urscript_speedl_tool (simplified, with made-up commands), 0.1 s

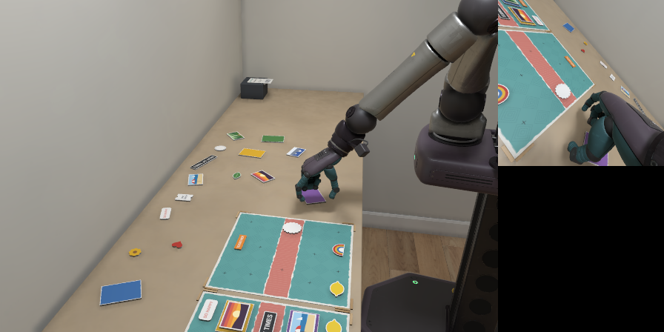R 171 605 1021, 4 100 1, -99 4 -9, 43, tips 15 7 120, 15 87 120, 6 43 74, -10 40 66, -21 39 59. Base. Camera 1439, -1 45 90, 100 2 0

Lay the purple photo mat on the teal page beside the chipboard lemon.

speedl(in_tool([-0.176, -0.023, 0.041, 0.03, -0.02, -0.16]), a=5)
rq_move(141)
set_thumb([0.000, 0.000, 0.000])
set_index([0.000, 0.000, 0.000])
set_middle([0.000, 0.000, 0.000])
set_ring([0.000, 0.000, 0.000])
set_little([0.000, 0.000, 0.000])
set_base([0.000, 0.000, 0.00])
